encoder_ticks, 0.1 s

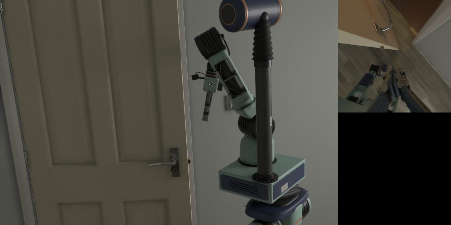R joints -63 29 -111 123 40 76 85, 351 -110 1126, 14 17 -98, 52 -85 -8, 0. Torso joints 390. Camera -800 1401 1656, 65 -72 -25, -75 -66 -7
1327,2375,783,3445,2509,2911,3016,0,390

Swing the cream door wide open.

1475,2310,955,3388,2533,2921,3071,1,390
